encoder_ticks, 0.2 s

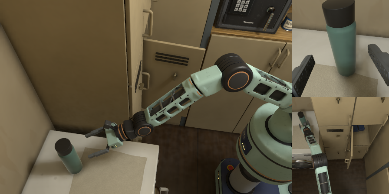R joints -6 56 16 75 -5 -17 -13, 875 258 1028, 86 35 -36, 39 -92 5, 80. Torso joints 156. Camera 616 673 1909, 7 -62 -78, -99 -14 3
1977,2687,2228,2896,1989,1850,1902,80,156

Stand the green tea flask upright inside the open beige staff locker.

1961,2709,2214,2872,2030,1817,1913,80,156
